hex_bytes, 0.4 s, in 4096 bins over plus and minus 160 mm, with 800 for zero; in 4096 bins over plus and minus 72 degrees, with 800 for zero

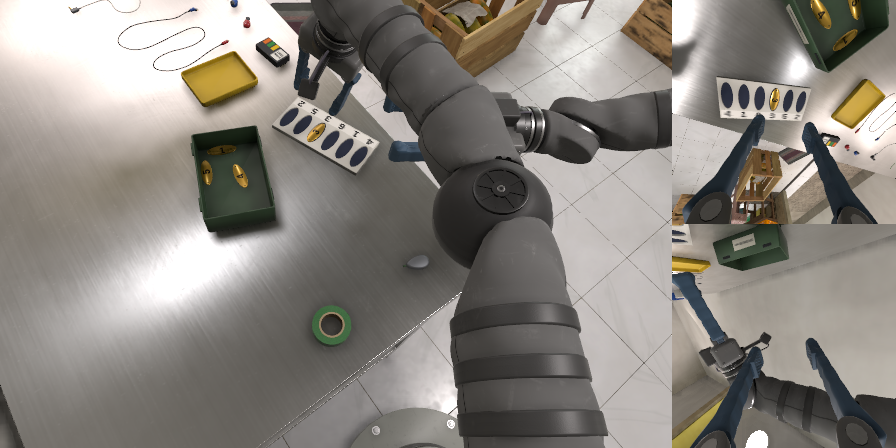R 126 460 389, -100 0 -3, 3 1 -100, 68. L 21 580 556, -11 96 26, -83 -23 51, 60. Camera 700, 8 89 45, 100 -9 0

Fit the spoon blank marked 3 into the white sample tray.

done
